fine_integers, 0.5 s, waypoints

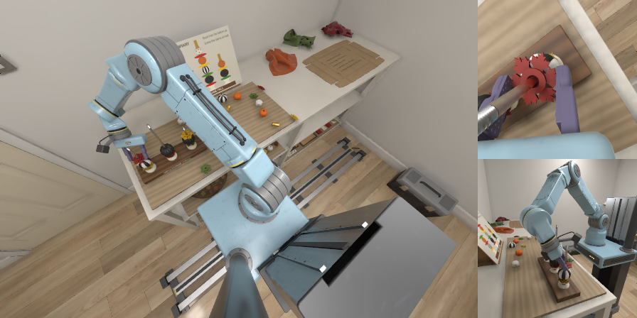R 482 320 140, -49 23 -84, 42 91 1, 47. Camera -8 148 701, 37 -27 -89, -58 -81 0
48221,32015,14041,-5513,-25144,-1737,4709

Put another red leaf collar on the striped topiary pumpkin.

48272,31962,12892,-5533,-25182,-1751,6027
